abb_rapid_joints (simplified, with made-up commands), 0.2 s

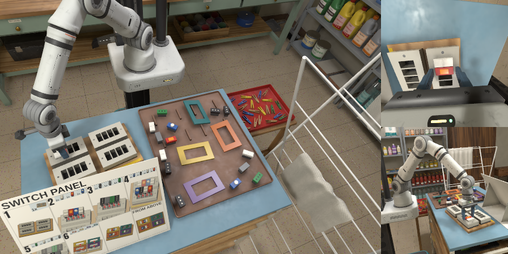R joints 44 37 97 0 46 36, 466 -390 918, 0 0 -100, -98 -18 0, 55. Torso joints 505. Base. Camera 1052 -190 1779, -51 28 -81, 35 93 10
MoveAbsJ [43.9,37.0,97.2,0.0,45.7,35.5], v10, fine, tool0;
g_MoveTo 54.7;
Set_torso [504.7];
Set_base [0.0,0.0,0.0];

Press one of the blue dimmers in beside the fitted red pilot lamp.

MoveAbsJ [43.1,34.2,98.1,0.0,47.5,35.5], v150, fine, tool0;
Set_base [-0.2,0.0,0.0];
